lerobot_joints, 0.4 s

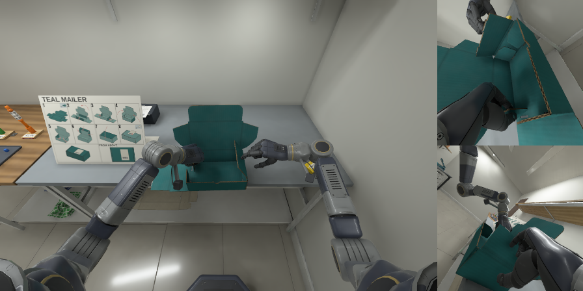R joints 43 39 -43 73 102 -85 -83, 517 -120 904, 17 63 -75, 4 76 65, 41, tips 15 7 125, 15 83 126, 6 44 74, -10 40 66, -21 39 59. L joints 40 40 -64 96 39 -66 -41, 553 109 846, 41 18 -90, -41 91 0, 0, tips 15 -39 124, 17 -50 125, 6 -45 63, -10 -43 56, -22 -41 51. Torso joints 532. Base. Camera 114 -1 1395, 71 0 -71, 1 -100 0
{"right_j1.pos": 43.0, "right_j2.pos": 38.7, "right_j3.pos": -42.7, "right_j4.pos": 73.0, "right_j5.pos": 101.9, "right_j6.pos": -84.8, "right_j7.pos": -82.5, "right_grip.pos": 43, "right_thumb_x.pos": 15.2, "right_thumb_y.pos": 6.9, "right_thumb_z.pos": 124.7, "right_index_x.pos": 15.1, "right_index_y.pos": 83.3, "right_index_z.pos": 125.6, "right_middle_x.pos": 6.1, "right_middle_y.pos": 43.5, "right_middle_z.pos": 73.8, "right_ring_x.pos": -9.9, "right_ring_y.pos": 40.2, "right_ring_z.pos": 65.8, "right_little_x.pos": -20.8, "right_little_y.pos": 39.2, "right_little_z.pos": 59.4, "left_j1.pos": 40.0, "left_j2.pos": 39.8, "left_j3.pos": -64.3, "left_j4.pos": 96.1, "left_j5.pos": 39.3, "left_j6.pos": -66.3, "left_j7.pos": -41.0, "left_grip.pos": 0, "left_thumb_x.pos": 14.9, "left_thumb_y.pos": -38.6, "left_thumb_z.pos": 124.1, "left_index_x.pos": 17.0, "left_index_y.pos": -49.6, "left_index_z.pos": 125.1, "left_middle_x.pos": 6.2, "left_middle_y.pos": -45.0, "left_middle_z.pos": 62.6, "left_ring_x.pos": -9.9, "left_ring_y.pos": -42.6, "left_ring_z.pos": 56.0, "left_little_x.pos": -21.8, "left_little_y.pos": -41.4, "left_little_z.pos": 51.0, "t1.pos": 531.6, "forward.pos": 0.0, "left.pos": 0.0, "turn_left.pos": 0.0}

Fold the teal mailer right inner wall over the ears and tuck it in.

{"right_j1.pos": 38.7, "right_j2.pos": 42.8, "right_j3.pos": -48.0, "right_j4.pos": 73.3, "right_j5.pos": 95.2, "right_j6.pos": -81.0, "right_j7.pos": -79.6, "right_grip.pos": 36, "right_thumb_x.pos": 15.2, "right_thumb_y.pos": 11.4, "right_thumb_z.pos": 124.7, "right_index_x.pos": 15.1, "right_index_y.pos": 76.4, "right_index_z.pos": 125.6, "right_middle_x.pos": 6.1, "right_middle_y.pos": 43.5, "right_middle_z.pos": 73.7, "right_ring_x.pos": -9.9, "right_ring_y.pos": 40.2, "right_ring_z.pos": 65.5, "right_little_x.pos": -21.1, "right_little_y.pos": 38.9, "right_little_z.pos": 59.8, "left_j1.pos": 40.2, "left_j2.pos": 39.4, "left_j3.pos": -64.6, "left_j4.pos": 95.7, "left_j5.pos": 39.3, "left_j6.pos": -66.1, "left_j7.pos": -41.5, "left_grip.pos": 0, "left_thumb_x.pos": 24.6, "left_thumb_y.pos": -71.5, "left_thumb_z.pos": 108.0, "left_index_x.pos": 23.2, "left_index_y.pos": -19.0, "left_index_z.pos": 107.9, "left_middle_x.pos": 6.2, "left_middle_y.pos": -44.8, "left_middle_z.pos": 63.3, "left_ring_x.pos": -10.0, "left_ring_y.pos": -42.7, "left_ring_z.pos": 55.7, "left_little_x.pos": -21.2, "left_little_y.pos": -40.7, "left_little_z.pos": 51.4, "t1.pos": 531.4, "forward.pos": 0.1, "left.pos": 0.2, "turn_left.pos": 0.0}
